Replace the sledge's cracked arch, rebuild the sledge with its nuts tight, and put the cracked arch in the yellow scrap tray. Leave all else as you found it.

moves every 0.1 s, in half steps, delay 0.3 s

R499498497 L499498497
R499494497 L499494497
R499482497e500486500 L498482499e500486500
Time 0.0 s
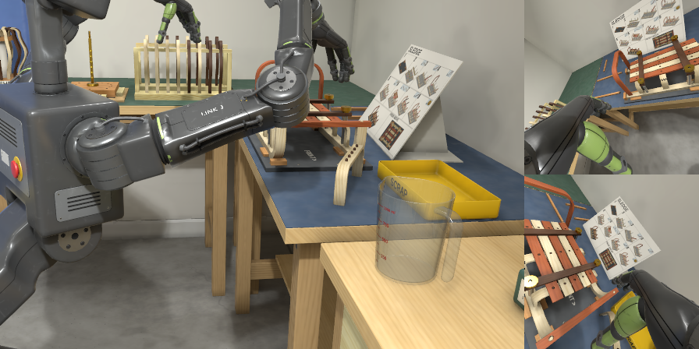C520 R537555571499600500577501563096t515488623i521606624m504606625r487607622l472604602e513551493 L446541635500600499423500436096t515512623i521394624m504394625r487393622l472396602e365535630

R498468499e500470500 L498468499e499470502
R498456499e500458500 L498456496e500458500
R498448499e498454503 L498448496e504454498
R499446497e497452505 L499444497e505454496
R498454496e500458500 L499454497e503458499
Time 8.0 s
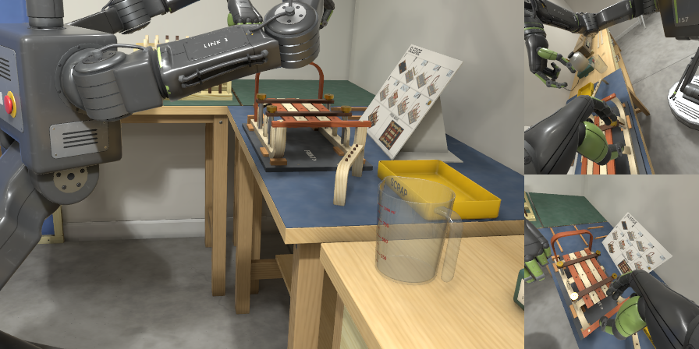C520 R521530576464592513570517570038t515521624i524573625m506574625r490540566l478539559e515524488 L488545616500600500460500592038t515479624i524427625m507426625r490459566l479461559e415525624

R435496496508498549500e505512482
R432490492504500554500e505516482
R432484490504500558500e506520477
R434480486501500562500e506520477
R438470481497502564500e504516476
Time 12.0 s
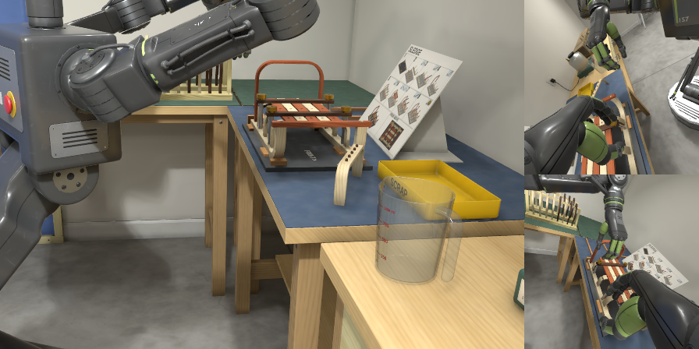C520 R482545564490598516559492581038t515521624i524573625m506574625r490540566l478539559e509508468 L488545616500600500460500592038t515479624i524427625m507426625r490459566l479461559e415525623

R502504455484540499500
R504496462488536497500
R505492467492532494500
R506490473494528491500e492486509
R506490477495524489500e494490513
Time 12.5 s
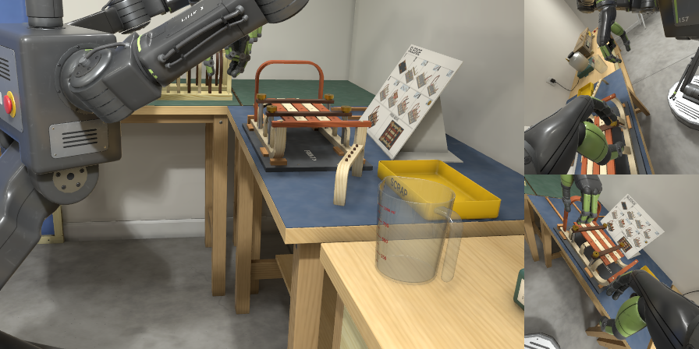C520 R482549549489599503586508550038t515521624i524573625m506574625r490540566l478539559e505502469 L488545616500600500460500592038t515479624i524427625m507426625r490459566l479461559e415525623

R504490481497520491500e493490510
R501490484497518493500
R502490487499514494500
R501492491501510496500
R499496494
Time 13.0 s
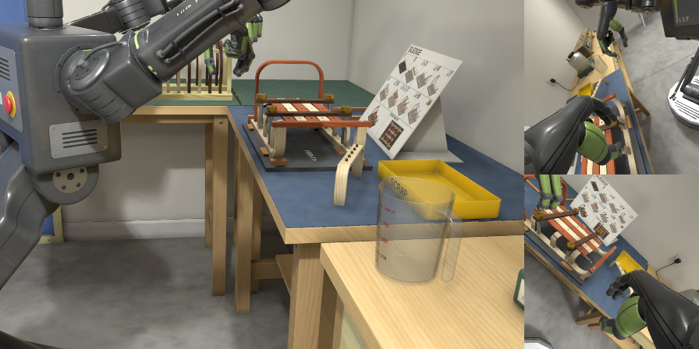C520 R484547543496600500596503529038t515521624i524573625m506574625r490540566l478539559e503499470 L488545616500600500460500592038t515479624i524427625m507426625r490459566l479461559e415525623

R499498497
hold
hold
hold
B501501499
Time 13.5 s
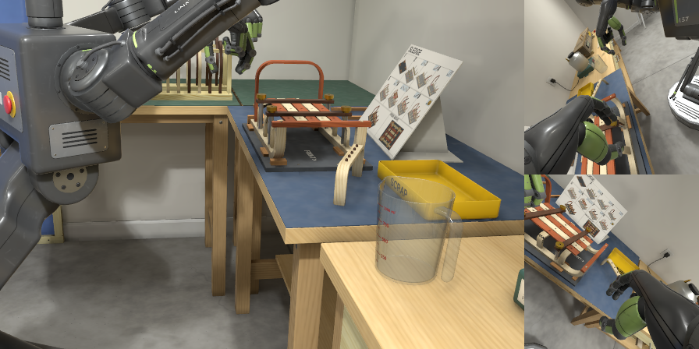C520 R485546541499600500598501522038t515521624i524573625m506574625r490540566l478539559e502498470 L488545616500600500460500592038t515479624i524427625m507426625r490459566l479461559e415525623

B504505495
B509513489
B514521481
R496498509498502499500 B520529474
B526535469
B530541464
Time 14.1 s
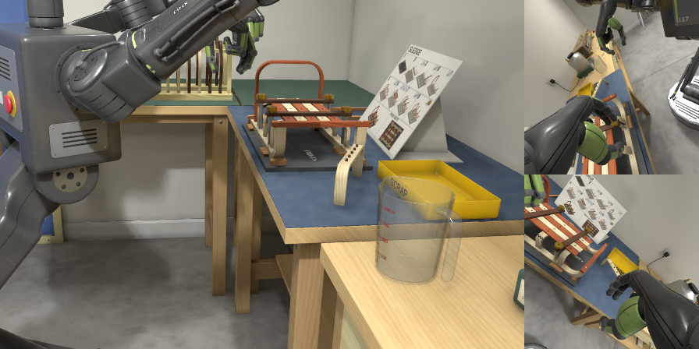C520 R485545542499600501598501520038t515521624i524573625m506574625r490540566l478539559e500498473 L490545617500600501463499593038t515479624i524427625m507426625r490459566l479461559e419525629

B534546458
B537550454
B539552452
L497498501 B541554451
B541554450
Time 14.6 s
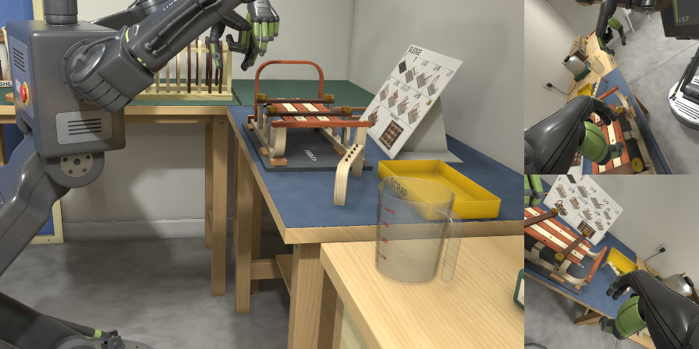C520 R488545557500600500600500505038t515521624i524573625m506574625r490540566l478539559e493497488 L503545631500600500475500597038t515479624i524427625m507426625r490459566l479461559e435525653

B540554450
B539553452
B537549455
B533544459
B529540464
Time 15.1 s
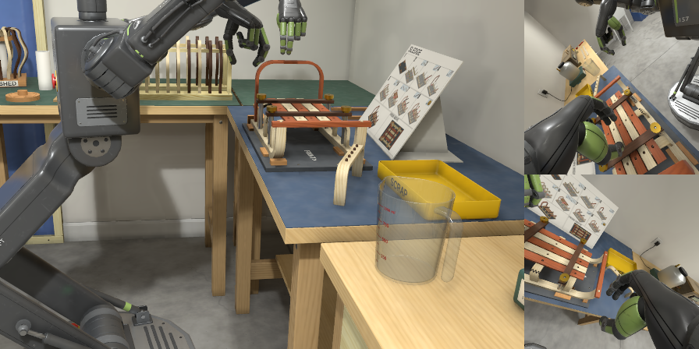C520 R495546577500600500599500486038t515521624i524573625m506574625r490540566l478539559e486497507 L523545646500600500494500600038t515479624i524427625m507426625r490459566l479461559e460525680

B525534469
B520528474
B515521481
B509513489
hold
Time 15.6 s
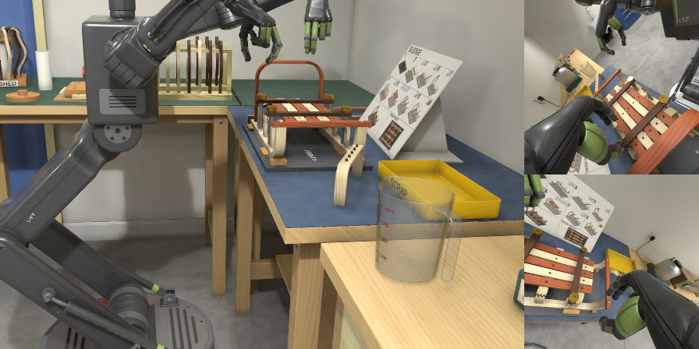C520 R502545590500600500596500472038t515521624i524573625m506574625r490540566l478539559e484497521 L541545655500600500508500600038t515479624i524427625m507426625r490459566l479461559e481525697

hold
hold
R502516504500520500500e497480525 L503514495500504500500 B500501499
R510536514500540500500e491458552 L512534496500508500500
R514548522500556500500e497456571 L519552494500510500500
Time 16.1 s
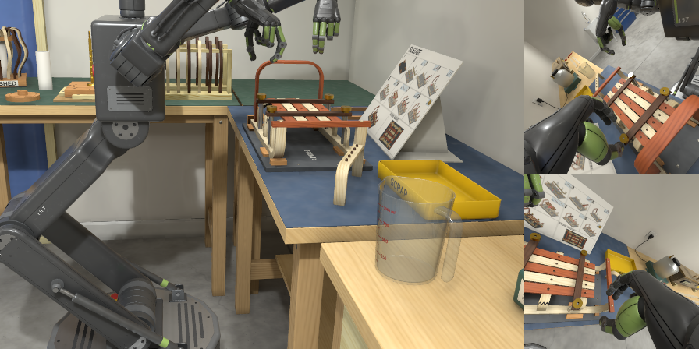C520 R504545593500600500595500470038t515521624i524573625m506574625r490540566l478539559e484497523 L544545657500600500511500599038t515479624i524427625m507426625r490459566l479461559e485525699

R514556522500566500500e512470586 L519560486500514500500
R511558515500568500500e512478593 L521564480500516500500
R513560513500570500500e515488591 L520564478500516500500
R511556515501570498500 L518558481500514500500
R511554515501564498500 L515550486500512500500
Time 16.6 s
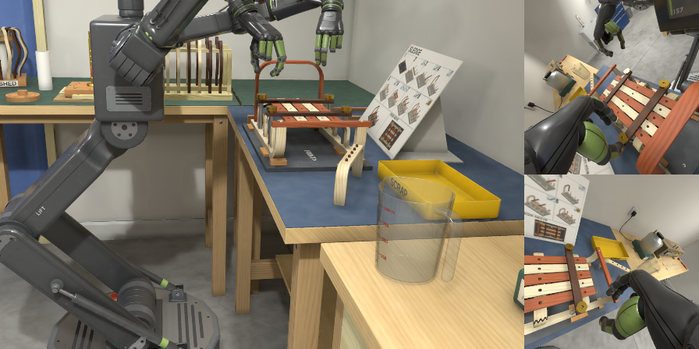C520 R507556596500600500576500436038t515521624i524573625m506574625r490540566l478539559e484489538 L548555654500600500519500598038t515479624i524427625m507426625r490459566l479461559e488529694

R511544512500552500500 L511538488500508500500
R506532509500538500500 L506528492501506498500
R499514504500520500500 L501512496501504498500
R497502501
hold
